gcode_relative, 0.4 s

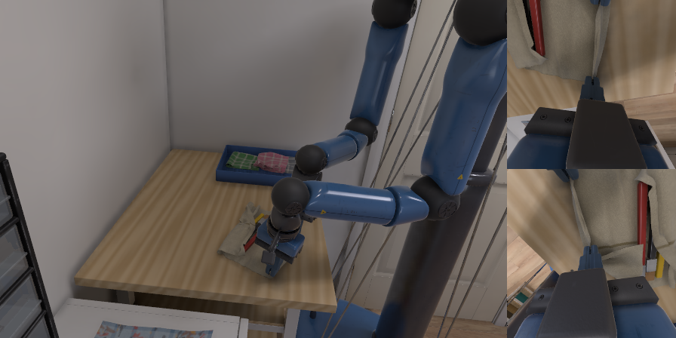R 339 111 28, 12 19 -97, 86 -51 1, 2. L 396 225 30, 6 -16 -99, -84 52 -13, 2. Base. Camera 480 828 583, -3 -90 -44, -100 0 6

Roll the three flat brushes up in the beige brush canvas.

T1 G91 G1 X-2.6 Y1.3 Z-7.0 A0.0 B0.0 C0.0 S2.8
T2 G91 G1 X-3.5 Y1.3 Z-8.2 A0.0 B0.0 C0.0 S3.0
